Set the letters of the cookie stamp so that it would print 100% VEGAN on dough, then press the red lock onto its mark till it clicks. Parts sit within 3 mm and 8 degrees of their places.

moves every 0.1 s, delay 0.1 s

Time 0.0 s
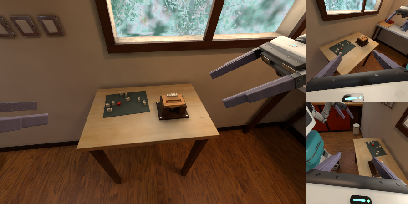C543 R543552317420560506513507599128e626556260 L424561303563551559577472442128e376583213

hold
B500500503
B500500512
B500500524
R499500500 L499500500 B500500536
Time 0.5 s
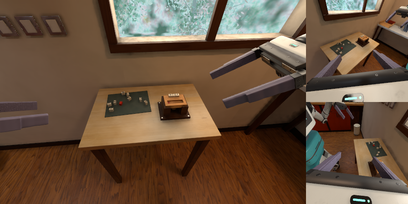C543 R543552317420560506513507599128e626556259 L424561303563551559577472442128e376583214

B500500547
R499500500 L499500499 B500500557
B500500564
R499500500 B500500570
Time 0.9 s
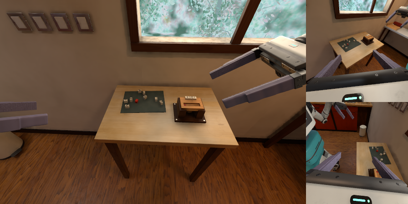C543 R542552317420560506513507599128e626556260 L423561303563550559577472442128e377583213

B500500574
B500500576
B500500576
B500500575
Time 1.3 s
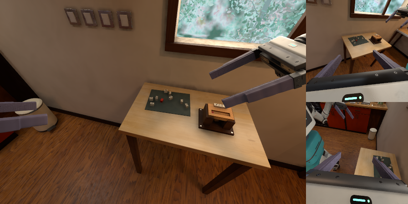C544 R542552317420560506513507599128e627556257 L423561303563550559577472442128e377583217

B500500571
B500500565
B500500557
B500500549
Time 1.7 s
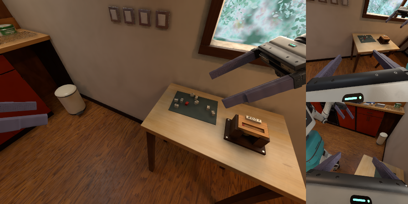C543 R542552317420560506513507599128e626556260 L423561303563550559577472442128e377583213

B500500538
B500500527
R501500500 L501500501 B500500515
R502500500 B502500505
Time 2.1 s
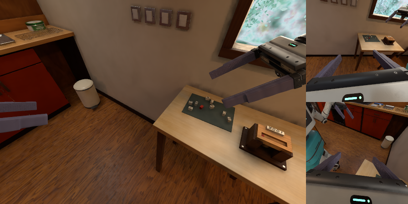C543 R542552317420560506513507599128e626556260 L424561303563550559577472442128e377583213

B511500500
B524500499
B537500499
B548500500
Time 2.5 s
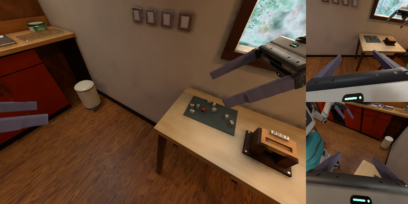C543 R543552317420560507513507599128e626556260 L424561303563550559577473442128e377583214

B556500500
B560500500
B562500500
B561500500
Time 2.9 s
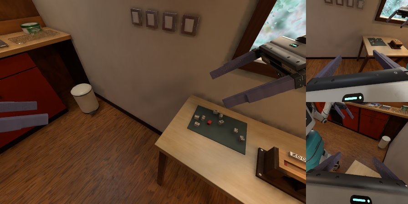C544 R543552317420560506513507599128e626556256 L424561303563551559577472442128e377583210

B556500500
B549500500
B539500500
B527500500
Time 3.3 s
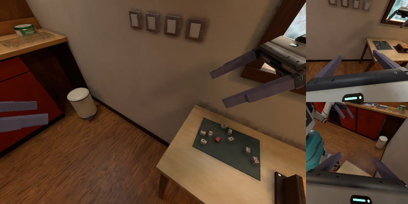C544 R543552317420560506513507599128e626556260 L424561303563551559577472442128e376583213

B514500500
B504500497
B500500488
B499500475
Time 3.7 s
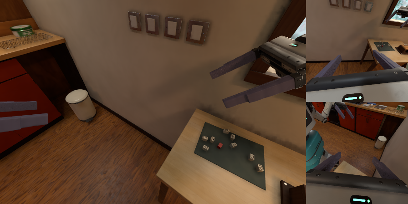C543 R543552317420560506513507599128e626556260 L424561303563550559577472442128e377583213

R501500500 L501500501 B500500461
L502500501 B500500450
B501500441
B501500434
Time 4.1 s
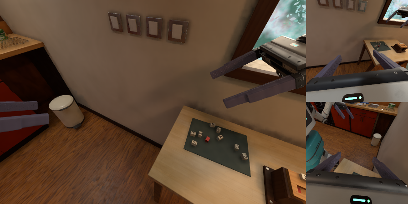C544 R543552317420560506513507599128e625556263 L424561303563551559577472442128e376583211

R501500500 B500500428
B500500425
B500500425
L500500501 B500500428
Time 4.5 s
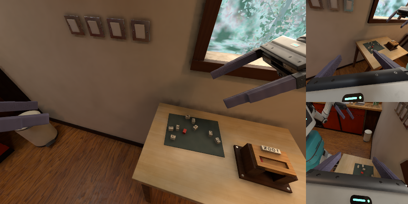C543 R543551317420560507513507599128e625556263 L424561303563551559577472442128e376583210

B500500433
B500500439
B500500448
R499501500 L499500499 B500500460
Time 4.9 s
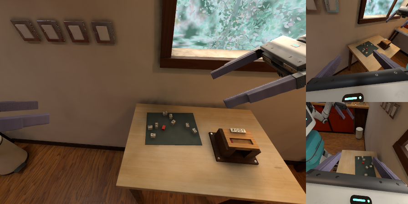C543 R543552317420560507513507599128e625556262 L424561304563551559577472442128e376582211

B500500472
R499500500 B500500485
R499500501 L499500499
hold
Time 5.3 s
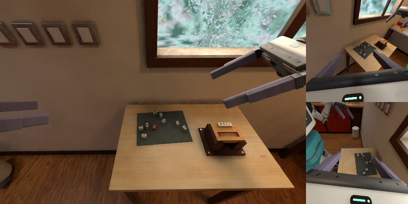C543 R543552317420560507513507599128e626556260 L424561303563551559577473442128e376583213

R499500500
hold
hold
hold
R497512503500506499500
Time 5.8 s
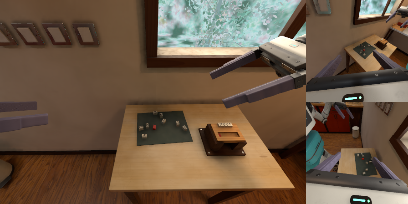C543 R542552317420560506513507599128e626556260 L424561303563551559577472442128e377583213

R493525506500513498500
R492532508500517497500
R491533510500518497500
R490535511500518497500
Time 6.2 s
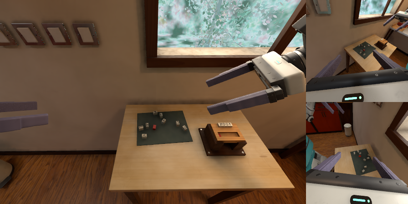C543 R539564320426563524536506593128e630556251 L424561303563551559577472442128e376583213

R491535511500518497500
R491535510500519497500
R491535509499519497500
R491535509499518497500
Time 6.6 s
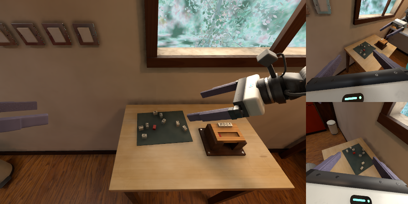C543 R535578324437566541558505582128e631556248 L424561303563551559577472442128e376583213

R491535509499518497500
R492535507499519497500
R492535506499519497500
R493535506499519497500
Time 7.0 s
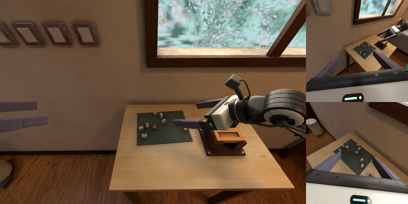C543 R531596328455570556580503560128e623570254 L424561303563551559577473442128e376583213

R493534506498519498500
R493534504498519498500
R494533504498518498500
R495528503499515498500
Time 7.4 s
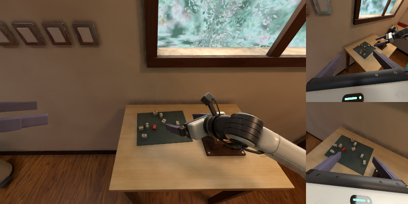C543 R528609329472572563592502539128e614582257 L424561303563551559577473442128e376583213

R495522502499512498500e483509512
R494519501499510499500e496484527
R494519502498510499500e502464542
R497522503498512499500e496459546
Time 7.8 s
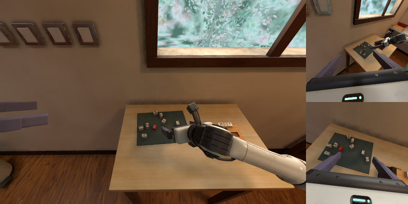C543 R525620331487574566598501519128e606581269 L424561303563551559577473442128e376583213

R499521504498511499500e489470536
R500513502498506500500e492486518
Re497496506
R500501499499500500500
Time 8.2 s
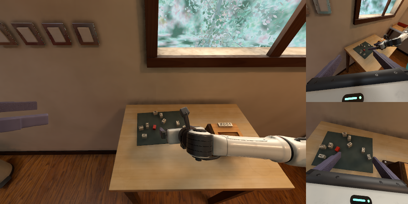C544 R525625332494575566600500508128e603573278 L424561303563551559577472442128e377583213

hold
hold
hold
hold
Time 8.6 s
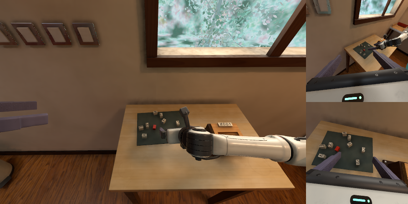C543 R525625332494576565600500509128e603573279 L424561303563551559577472442128e376583213

R491499499501501500460e491500507
R480498498501501500460e480499515
R469498498501502500460e468498523
R462498497502503500500e459500525
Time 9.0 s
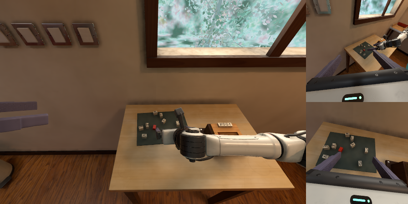C543 R517625331495575566600500507128e595573284 L424561303563551559577473442128e377583213

R455498496502503500500e450502524
R451498496502503500460e445498522
R453499497502503500460e446491520
R459500497503502500463e452486516
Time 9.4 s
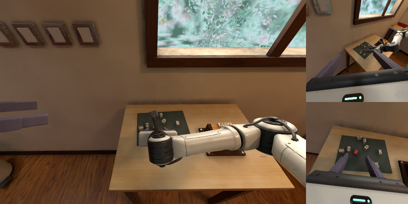C543 R497624330499572569600500502049e572572294 L424561303563551559577473442128e377583213

R471502497502501501500e464486511
R481504498501501501500e477489507
R491504500e488494503
hold
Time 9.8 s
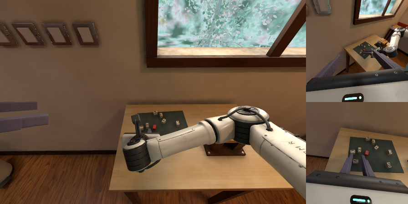C543 R488625329500571571600500500032e561568297 L424561303563551559577472442128e377583213

hold
hold
hold
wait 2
R500505499e499498501
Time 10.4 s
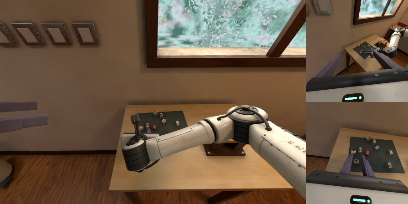C543 R487626329500571571600500500032e560567297 L424561303563551559577472442128e377583213

R501510499500499500500e499496502
R500511500e498498501
R500510500e498498501
R500506500e498498501
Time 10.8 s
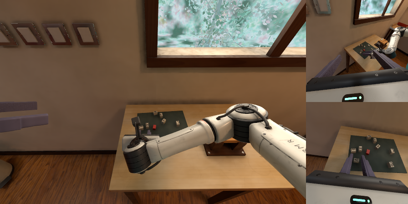C543 R488629329499571571600500501032e560566298 L424561303563551559577472442128e376583213

hold
hold
R500500500500500500480
hold
hold
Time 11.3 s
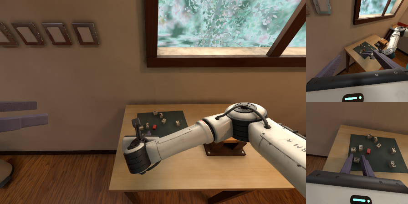C543 R487630329499571571600500501032e559565298 L424561303563551559577472442128e376583213

hold
hold
hold
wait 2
R500490500e499489504
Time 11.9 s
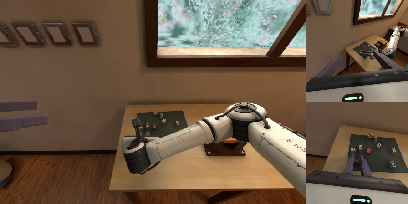C543 R487630329499571571600500501021e559565298 L424561303563551559577472442128e376583213

R501479500500499500500e502483506
R507470500500493500500e518477507
R514465499500486500500
R523467499499483500500
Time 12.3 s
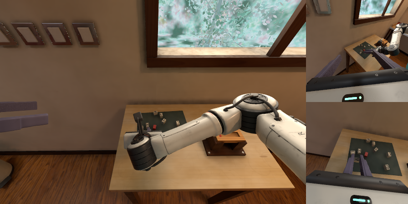C544 R491618328491571570599500512021e568555301 L424561303563550559577472442128e377583213

R531472498499482500500
R536478496500481500500
R539482496500481500500e572472471
R541485496500482499500e571474461
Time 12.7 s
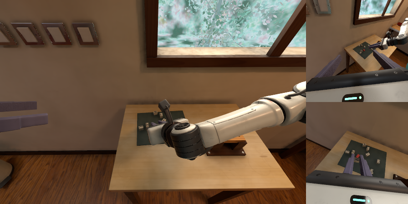C544 R503609327474571566593500536021e589547297 L424561303563550559577472442128e376583213

R541487495500482499500e567476450 Le500499499
R542490495499481500500e561479442 Le499499499
R542491496499481500500e551481437
R538492496500483500500
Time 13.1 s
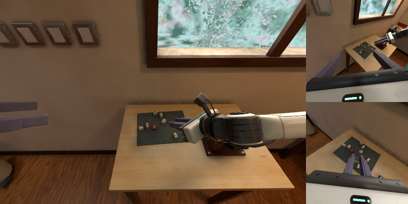C543 R522604325458571556580500561021e618536276 L424561303563550559577472442128e377583213

R534494496500485500500
R531496497500486500500
R530496498500487500500
R530497497500487499500
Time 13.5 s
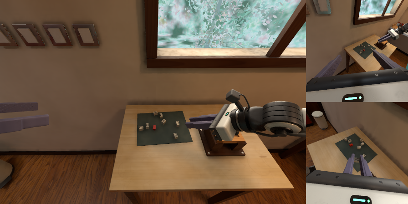C543 R537602324446571545564500576021e631533254 L424562303563550559577472442128e377583213

R531498496500486499500e508511472
R534499495499484500500
R537499494499483500500
R540498494500482500500
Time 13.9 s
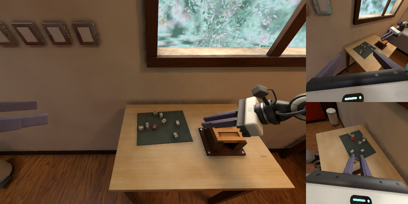C543 R551600322438571533547500588021e635536241 L424561303563551559577472442128e376583213

R542500494500481500500
R543502495500480500500
R542504495500480500500
R541508494500481499500
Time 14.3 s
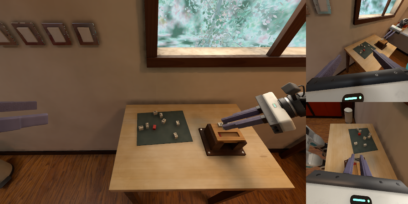C543 R572600320430570512517500598021e635536240 L424561303563550559577472442128e376583213

R537513495500483499500
R523517497500488499500
R509519498499493499500
R502512499
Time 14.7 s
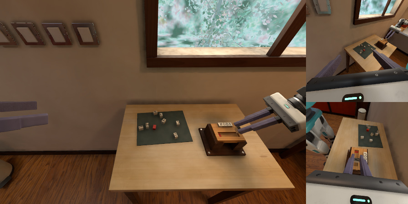C544 R583605318429570500500500600021e634536246 L424561303563551559577472442128e376583213

hold
R500501500
hold
hold
hold
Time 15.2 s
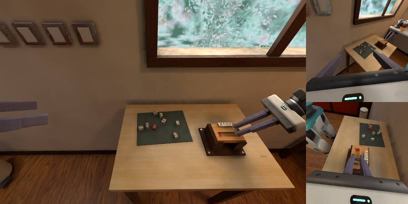C543 R583607318430571499499500600021e633536248 L424561303563551559577472442128e376583213

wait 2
R502502500
R504504499
R504504499
R503504500
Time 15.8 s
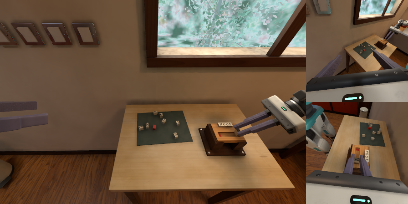C543 R584608318429571499499500600021e633536248 L424561303563551559577472442128e376583213

R501503500
R500503500
R500504500
R500506500
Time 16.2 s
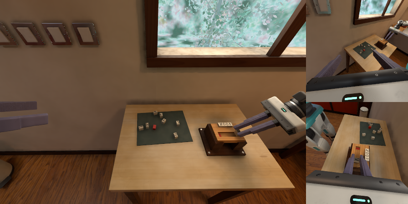C543 R585610318429571499499500600021e633537248 L424561303563551559577472442128e376583213

R500506500
R501504500
R502502500
R503502500
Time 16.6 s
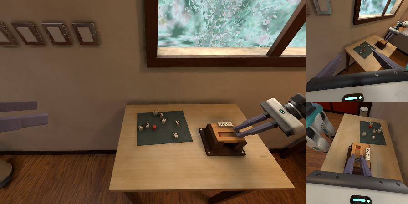C543 R585612318429571499499500600021e633537249 L424561303563551559577472442128e376583213

hold
hold
R500500500500500500500
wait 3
R500500500500500500510
hold
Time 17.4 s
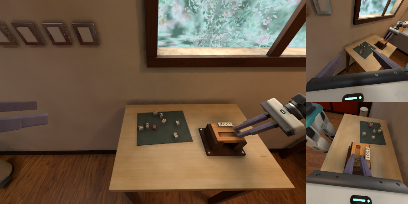C543 R585611318429571499499500600021e633537249 L424561303563551559577472442128e376583213

hold
hold
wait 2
R500492500500501499500
R497483501500502499497
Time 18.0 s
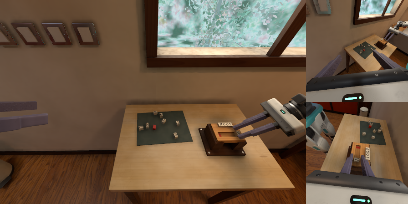C543 R585612318429570499499500600031e633537249 L424561303563551559577472442128e376583213

R482482504500507500500
R466487507500513501500
R456492510500516500500
R451495511500517500500
